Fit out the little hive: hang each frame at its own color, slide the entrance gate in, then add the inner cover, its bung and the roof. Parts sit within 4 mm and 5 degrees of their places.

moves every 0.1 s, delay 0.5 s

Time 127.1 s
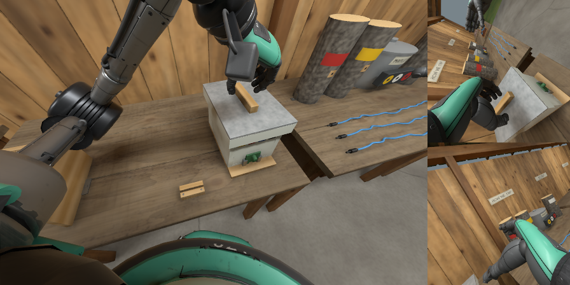C551 R600523316438520576569467565096t515488623i521606624m504606625r487607622l472604602e610581201 L521542319487591540403498474042t515482624i521425625m504425626r487424621l472422609e438547307 E510547

hold
hold
hold
hold
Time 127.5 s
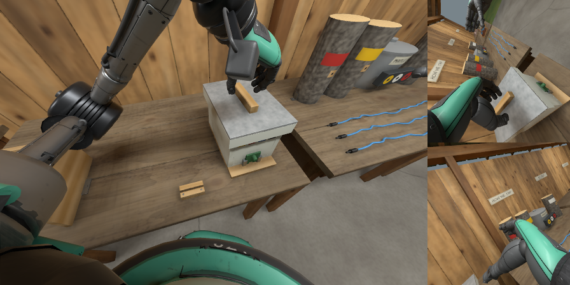C551 R600523316438520576569467565096t515488623i521606624m504606625r487607622l472604602e610581201 L521542319487591540403498474042t515482624i521425625m504425626r487424621l472422609e438547307 E510547

hold
hold
hold
hold
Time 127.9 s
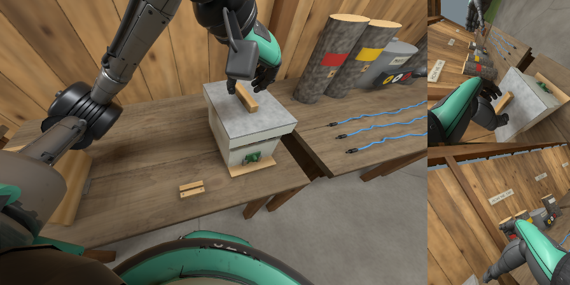C551 R600523316438520576569467565096t515488623i521606624m504606625r487607622l472604602e610581201 L521542319487591540403498474042t515482624i521425625m504425626r487424621l472422609e438547307 E510547

done
